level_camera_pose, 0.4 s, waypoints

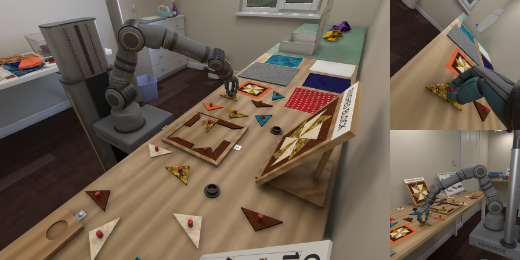R 147 439 851, 0 100 0, 78 0 63, 6, tips 13 31 104, 18 50 105, 4 49 105. Base. Camera 462, -3 60 80, 100 5 0
R537610463500600500578500563006t500500500i500500500m500500500 B500500500

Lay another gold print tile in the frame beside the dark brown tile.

R533600455500600500586500552000t500505499i500497499m500498500
